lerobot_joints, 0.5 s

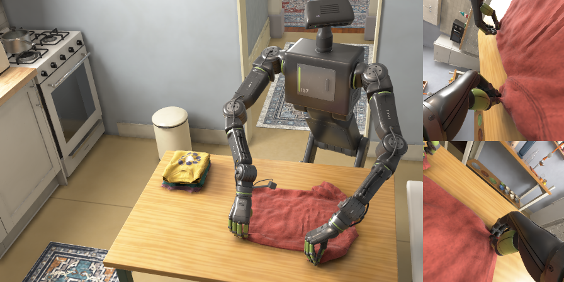R joints 71 8 -93 47 54 -40 41, 669 -30 14, 4 1 -100, 96 27 4, 0, tips 17 47 118, 21 60 124, 4 59 123, -12 60 122, -28 62 109. L joints 62 31 -66 45 100 -41 -79, 684 249 28, 38 10 -92, -41 91 -7, 0, tips 14 -40 125, 25 -48 125, 5 -49 126, -13 -47 122, -27 -49 109. Torso joints 442. Base. Camera 1804 674 1352, -67 -48 -56, -53 84 -9
{"right_j1.pos": 71.1, "right_j2.pos": 8.0, "right_j3.pos": -93.3, "right_j4.pos": 47.2, "right_j5.pos": 54.3, "right_j6.pos": -39.6, "right_j7.pos": 40.6, "right_grip.pos": 0, "right_thumb_x.pos": 16.9, "right_thumb_y.pos": 47.4, "right_thumb_z.pos": 118.2, "right_index_x.pos": 20.7, "right_index_y.pos": 60.4, "right_index_z.pos": 123.6, "right_middle_x.pos": 3.9, "right_middle_y.pos": 59.0, "right_middle_z.pos": 123.0, "right_ring_x.pos": -12.2, "right_ring_y.pos": 60.0, "right_ring_z.pos": 121.9, "right_little_x.pos": -27.9, "right_little_y.pos": 62.4, "right_little_z.pos": 108.8, "left_j1.pos": 61.7, "left_j2.pos": 30.9, "left_j3.pos": -66.5, "left_j4.pos": 44.8, "left_j5.pos": 99.6, "left_j6.pos": -40.7, "left_j7.pos": -79.4, "left_grip.pos": 0, "left_thumb_x.pos": 14.4, "left_thumb_y.pos": -39.9, "left_thumb_z.pos": 125.4, "left_index_x.pos": 25.2, "left_index_y.pos": -48.0, "left_index_z.pos": 124.9, "left_middle_x.pos": 4.9, "left_middle_y.pos": -48.6, "left_middle_z.pos": 126.1, "left_ring_x.pos": -12.9, "left_ring_y.pos": -46.8, "left_ring_z.pos": 122.1, "left_little_x.pos": -27.1, "left_little_y.pos": -48.8, "left_little_z.pos": 108.7, "t1.pos": 441.8, "forward.pos": 0.0, "left.pos": 0.0, "turn_left.pos": 0.0}

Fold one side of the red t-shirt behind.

{"right_j1.pos": 70.9, "right_j2.pos": 9.1, "right_j3.pos": -93.5, "right_j4.pos": 49.5, "right_j5.pos": 53.0, "right_j6.pos": -40.1, "right_j7.pos": 42.3, "right_grip.pos": 0, "right_thumb_x.pos": 18.1, "right_thumb_y.pos": 59.6, "right_thumb_z.pos": 113.9, "right_index_x.pos": 20.2, "right_index_y.pos": 47.2, "right_index_z.pos": 120.3, "right_middle_x.pos": 4.8, "right_middle_y.pos": 53.0, "right_middle_z.pos": 122.4, "right_ring_x.pos": -12.2, "right_ring_y.pos": 55.8, "right_ring_z.pos": 121.9, "right_little_x.pos": -27.0, "right_little_y.pos": 57.8, "right_little_z.pos": 108.8, "left_j1.pos": 61.7, "left_j2.pos": 30.8, "left_j3.pos": -66.4, "left_j4.pos": 44.6, "left_j5.pos": 99.7, "left_j6.pos": -40.8, "left_j7.pos": -79.5, "left_grip.pos": 1, "left_thumb_x.pos": 19.0, "left_thumb_y.pos": -71.9, "left_thumb_z.pos": 109.9, "left_index_x.pos": 19.0, "left_index_y.pos": -35.5, "left_index_z.pos": 118.6, "left_middle_x.pos": 4.8, "left_middle_y.pos": -39.1, "left_middle_z.pos": 120.9, "left_ring_x.pos": -12.8, "left_ring_y.pos": -47.6, "left_ring_z.pos": 122.0, "left_little_x.pos": -27.0, "left_little_y.pos": -48.8, "left_little_z.pos": 108.8, "t1.pos": 441.7, "forward.pos": -0.1, "left.pos": 0.1, "turn_left.pos": 0.0}
